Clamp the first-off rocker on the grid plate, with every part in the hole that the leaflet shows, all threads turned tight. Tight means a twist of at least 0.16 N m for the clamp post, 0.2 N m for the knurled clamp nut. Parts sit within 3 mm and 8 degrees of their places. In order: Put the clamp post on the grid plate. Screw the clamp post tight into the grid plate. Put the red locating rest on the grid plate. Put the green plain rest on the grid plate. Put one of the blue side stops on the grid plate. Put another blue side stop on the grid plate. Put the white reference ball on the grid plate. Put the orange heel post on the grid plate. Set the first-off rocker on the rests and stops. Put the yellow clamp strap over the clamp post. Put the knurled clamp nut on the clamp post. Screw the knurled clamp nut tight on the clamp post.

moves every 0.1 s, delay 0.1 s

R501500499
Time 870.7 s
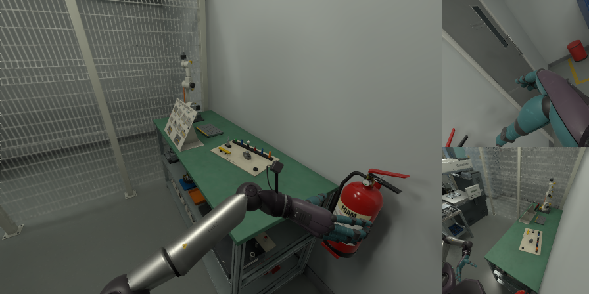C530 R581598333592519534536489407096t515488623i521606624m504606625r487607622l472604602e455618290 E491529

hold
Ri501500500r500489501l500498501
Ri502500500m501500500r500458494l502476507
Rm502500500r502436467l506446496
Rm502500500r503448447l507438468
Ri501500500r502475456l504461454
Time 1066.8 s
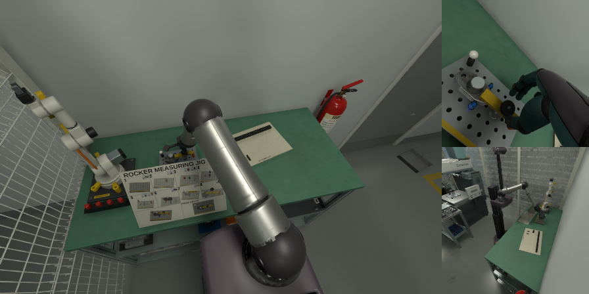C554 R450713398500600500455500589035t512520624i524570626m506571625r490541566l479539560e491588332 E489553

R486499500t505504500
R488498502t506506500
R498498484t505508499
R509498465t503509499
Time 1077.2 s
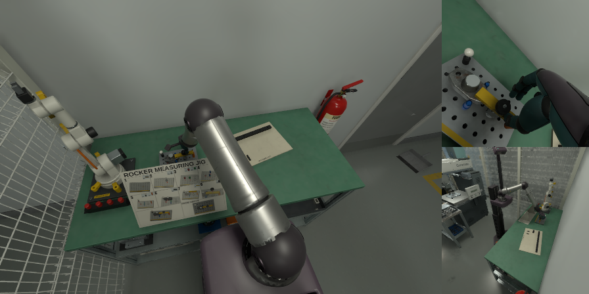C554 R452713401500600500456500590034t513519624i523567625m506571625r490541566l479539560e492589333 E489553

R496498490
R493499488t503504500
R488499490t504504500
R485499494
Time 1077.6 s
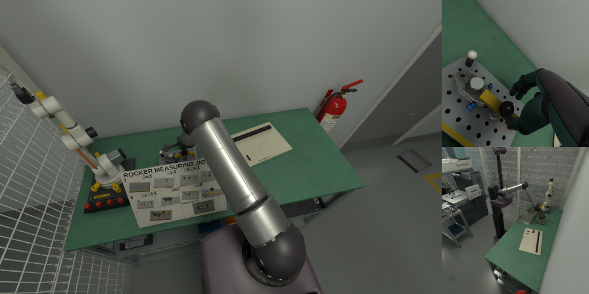C554 R450713398500600500456500590036t511520624i524571625m506571625r490541566l479539560e489588331 E489553

R485499500t506506500
R488498502t506508499
R498498485t505509499
R509498466t502509499
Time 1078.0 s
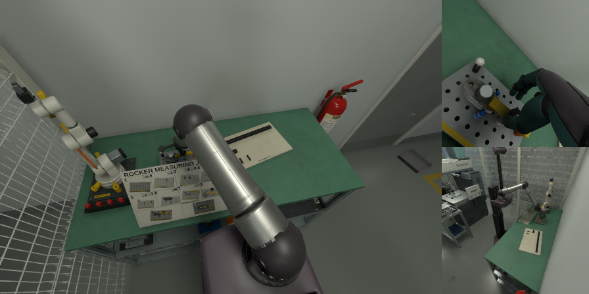C554 R446713397500600500456500590033t518523624i524571625m506571625r490541566l479539560e486589328 E489553

R512499469t500504499
R509499488t497498500
R509500505t497496500
R511500510m499495499
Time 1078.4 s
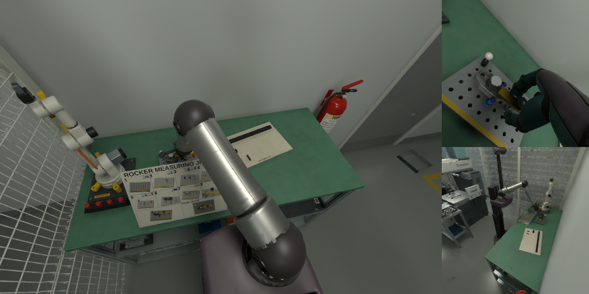C554 R448713391500600501456499590032t516525624i524571625m507574626r490541566l479539560e488585328 E489553

R516500510m499495499
R518500508m499494499
R518500505
R518500503m499493498
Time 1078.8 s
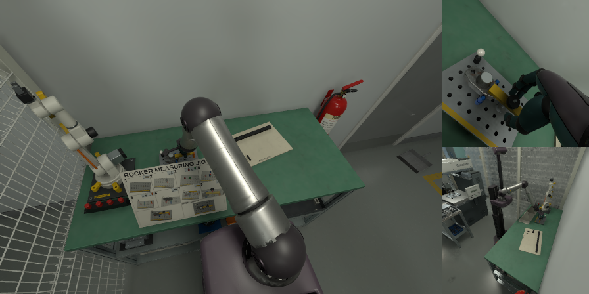C554 R453713394500600501456499590034t515523624i525573625m506571626r490541566l479539560e492585331 E489553

R518500498i499497500e519498510
R517500496m500499500e517498509
R507500503i498492500m500503501e506503505
R496500511i498489499e493508500
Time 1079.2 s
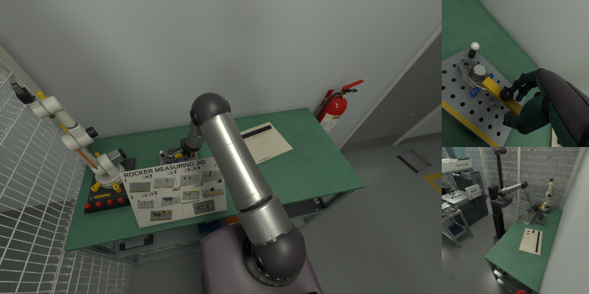C554 R457713394500600501456499590034t515523624i524577626m506568625r490541566l479539560e498585334 E489553

R492500512i498488498e489510499
Re492507499
Ri500499500
R501499500i501504501
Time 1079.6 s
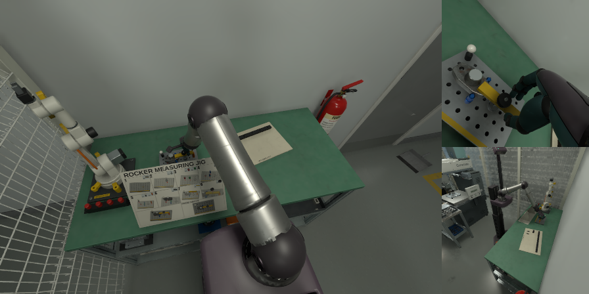C554 R455713397500600500456500590030t515523624i523566625m506570625r490541566l479539560e495587334 E489553

hold
R499499499i501503500
R493499495
R487499491499498500500i500501500
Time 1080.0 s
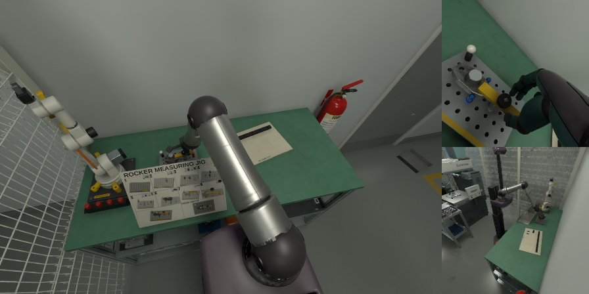C554 R454713397500600501456499590032t515523624i524570625m506570625r490541566l479539560e494587333 E489553

R489499491499488500500
R494499494499476500500
R501500498500463501500
R503498500500455501500t500504500i500495500m500495500
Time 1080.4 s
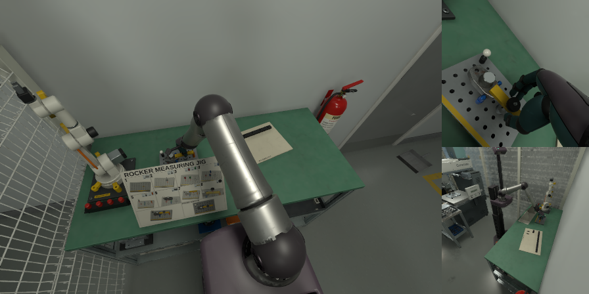C554 R451714395501600499436501577032t515523624i524571625m506570625r490541566l479539560e506589340 E489553

R506497501501455501500
R508496501501461501500i500499500m501500500
R507497500501475502500t499503501
Rt499503500m500501499
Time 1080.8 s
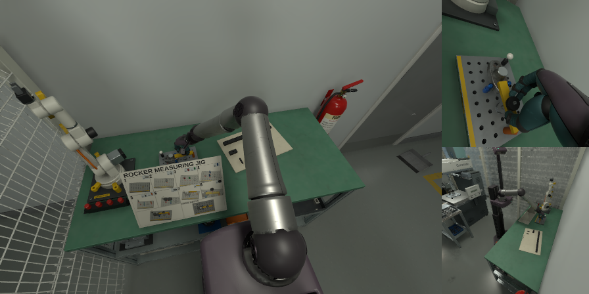C554 R452713395501600500408500540028t515527624i524570626m507570626r490541566l479539560e529600348 E489553

R503498499500496501500t500503500
Rt500505500
hold
hold
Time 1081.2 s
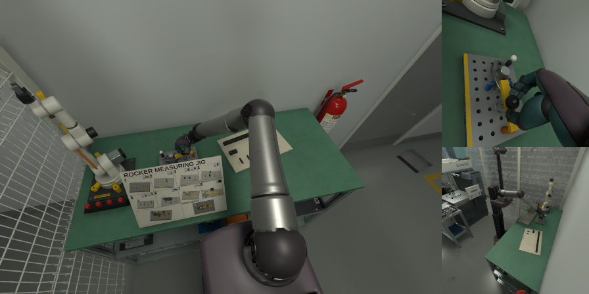C554 R452713395500600500407500536024t515532624i524571626m506571626r490541566l479539560e531601349 E489553

Rt500504500m500499500
Rt500504500
Rt500504500
Rt500506498i499495499m500496499
Rt502520492i498487497m500488496r500500498l500500498
Rt504533483i498479494m499481492r500500497
Rt505537479i497477492m499479490l500500497
Rm499479491r500500497
